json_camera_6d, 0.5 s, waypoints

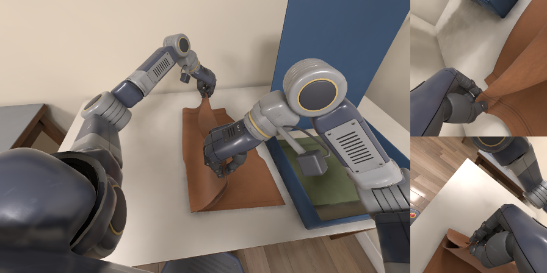R 37 80 381, 0 64 77, -100 5 -4, 0, tips 14 35 124, 21 49 125, 3 48 126, -13 47 122, -28 49 109. L -4 -183 729, -12 46 88, -99 -1 -13, 0, tips 20 -46 123, 22 -60 127, 5 -44 124, -12 -47 122, -27 -49 109. Base. Head 25 50. Camera 1356, 0 -64 -77
{"right": {"position": [0.037, 0.080, 0.381], "rotation": [0.070, 0.765, -0.641, -0.998, 0.054, -0.044], "gripper": 0.000, "thumb": [0.014, 0.035, 0.124], "index": [0.021, 0.049, 0.125], "middle": [0.003, 0.048, 0.126], "ring": [-0.013, 0.047, 0.122], "little": [-0.028, 0.049, 0.109]}, "left": {"position": [-0.004, -0.183, 0.729], "rotation": [0.054, 0.888, -0.457, -0.991, -0.008, -0.133], "gripper": 0.000, "thumb": [0.020, -0.046, 0.123], "index": [0.022, -0.060, 0.127], "middle": [0.005, -0.044, 0.124], "ring": [-0.012, -0.047, 0.122], "little": [-0.027, -0.049, 0.109]}, "base": [0.000, 0.000, 0.000], "head": [0.435, 0.874]}

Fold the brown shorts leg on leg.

{"right": {"position": [0.075, 0.100, 0.412], "rotation": [0.083, 0.765, -0.639, -0.997, 0.066, -0.050], "gripper": 0.000, "thumb": [0.020, 0.074, 0.103], "index": [0.018, 0.024, 0.112], "middle": [0.005, 0.035, 0.119], "ring": [-0.012, 0.047, 0.121], "little": [-0.028, 0.049, 0.109]}, "left": {"position": [0.005, -0.176, 0.740], "rotation": [0.055, 0.890, -0.452, -0.984, -0.029, -0.176], "gripper": 0.000, "thumb": [0.021, -0.082, 0.101], "index": [0.020, -0.033, 0.115], "middle": [0.005, -0.036, 0.118], "ring": [-0.012, -0.047, 0.122], "little": [-0.027, -0.049, 0.109]}, "base": [0.000, 0.000, 0.000], "head": [0.434, 0.874]}
